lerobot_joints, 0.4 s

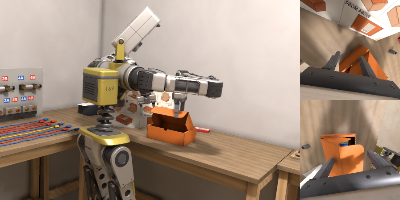R joints 86 47 -84 124 90 -94 138, 354 -149 170, 0 0 -100, -88 -48 0, 102. L joints 109 30 -120 132 -104 64 -21, 338 86 120, 22 -5 -97, 80 -56 21, 60. Torso joints 466. Base. Camera -927 -1347 538, 65 74 -17, 75 -65 7
{"right_j1.pos": 86.1, "right_j2.pos": 46.6, "right_j3.pos": -83.6, "right_j4.pos": 123.6, "right_j5.pos": 89.7, "right_j6.pos": -94.4, "right_j7.pos": 138.3, "right_grip.pos": 93, "left_j1.pos": 109.5, "left_j2.pos": 29.9, "left_j3.pos": -119.9, "left_j4.pos": 131.5, "left_j5.pos": -104.4, "left_j6.pos": 63.7, "left_j7.pos": -21.1, "left_grip.pos": 54, "t1.pos": 465.6, "forward.pos": 0.0, "left.pos": 0.0, "turn_left.pos": 0.0}

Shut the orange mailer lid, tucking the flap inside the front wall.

{"right_j1.pos": 84.1, "right_j2.pos": 42.6, "right_j3.pos": -85.0, "right_j4.pos": 120.8, "right_j5.pos": 83.8, "right_j6.pos": -91.2, "right_j7.pos": 139.3, "right_grip.pos": 56, "left_j1.pos": 102.5, "left_j2.pos": 33.2, "left_j3.pos": -122.2, "left_j4.pos": 124.2, "left_j5.pos": -102.3, "left_j6.pos": 53.7, "left_j7.pos": -46.2, "left_grip.pos": 54, "t1.pos": 465.6, "forward.pos": -0.1, "left.pos": 0.0, "turn_left.pos": 0.0}
